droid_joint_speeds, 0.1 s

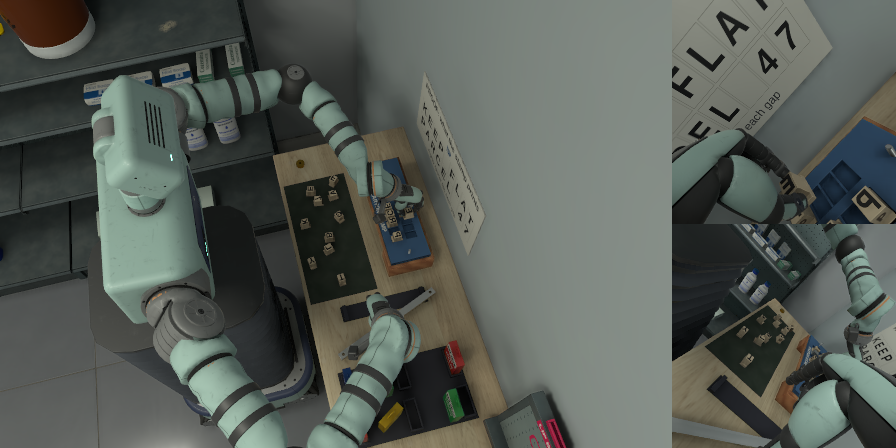R joints 57 84 -60 116 133 -62 -35, 398 -234 178, 0 0 -100, 9 100 0, 60, tips 13 -11 103, 13 88 104, 5 36 63. L joints 79 32 -80 88 66 -83 106, 560 27 114, 0 0 -100, -100 0 0, 6, tips 14 -26 104, 14 -53 105, 5 -37 53. Torso joints 281. Base. Camera 276 -570 1321, 7 45 -89, 97 -24 -4

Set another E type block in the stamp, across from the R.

[0.00, 0.00, 0.00, 0.00, 0.00, 0.00, 0.01, 0.25, 0.000, 0.000, 0.000, 0.000, 0.000, 0.000, 0.000, 0.000, 0.000, -0.03, 0.02, -0.01, 0.04, -0.03, 0.00, 0.03, 1.00, 0.000, 0.000, 0.000, 0.000, 0.000, 0.000, 0.000, 0.000, 0.000, 0.000, 0.000, 0.000, 0.00]
